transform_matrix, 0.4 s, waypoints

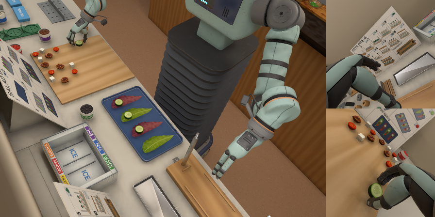R 345 -482 27, 0 0 -100, 98 -17 0, 42, tips 12 12 105, 18 67 105, 4 67 105. L 506 401 286, 0 0 -100, -100 0 0, 81, tips 13 10 103, 18 -89 104, 3 -90 105. Base. Camera 963 445 908, -55 -34 -76, -68 71 17
right matrix: 0.174 0.985 0.000 0.345 0.985 -0.174 0.002 -0.482 0.002 0.000 -1.000 0.027; gripper: 0.042; thumb: 0.012 0.012 0.105; index: 0.018 0.067 0.105; middle: 0.004 0.067 0.105
left matrix: 0.000 -1.000 -0.003 0.506 -1.000 0.000 0.001 0.401 -0.001 0.003 -1.000 0.286; gripper: 0.081; thumb: 0.013 0.010 0.103; index: 0.018 -0.089 0.104; middle: 0.003 -0.090 0.105
base: 0.000 0.000 0.000

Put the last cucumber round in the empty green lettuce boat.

right matrix: 0.176 0.984 0.001 0.345 0.984 -0.176 -0.001 -0.481 -0.001 0.001 -1.000 0.025; gripper: 0.028; thumb: 0.012 0.022 0.105; index: 0.018 0.059 0.105; middle: 0.004 0.058 0.105
left matrix: 0.000 -1.000 -0.003 0.506 -1.000 0.000 0.000 0.401 0.000 0.003 -1.000 0.286
